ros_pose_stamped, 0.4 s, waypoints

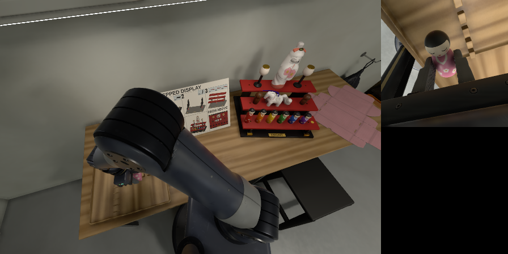R 164 412 157, 0 -16 -99, 96 26 -4, 31. Base. Head 6 57. Camera 10 163 825, 54 6 -84, 10 -99 0
pose: {position: {x: 0.1638, y: 0.4120, z: 0.1573}, orientation: {x: 0.604, y: 0.793, z: -0.064, w: 0.050}}
gripper: {position: 0.0311}
base: {forward: 0.0000, left: 0.0000, turn_left: 0.000}
head: {pan: 0.105, tilt: 0.995}

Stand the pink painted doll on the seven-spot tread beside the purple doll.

pose: {position: {x: 0.2198, y: 0.2818, z: 0.1919}, orientation: {x: 0.652, y: 0.757, z: -0.044, w: 0.013}}
gripper: {position: 0.0000}
base: {forward: -0.0001, left: 0.0000, turn_left: 0.000}
